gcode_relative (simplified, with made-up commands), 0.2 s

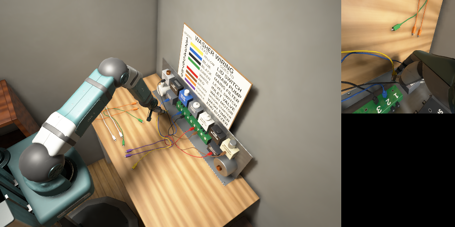R 669 133 85, 64 -44 -63, 3 83 -56, 0, tips 15 37 124, 16 58 125, 7 45 63. Base. Camera 110 -425 1134, 44 40 -80, 73 -68 7

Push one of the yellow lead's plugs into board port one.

G91 G1 X26.9 Y-8.4 Z-5.9 A-0.1 B0.2 C-1.2 S0.6
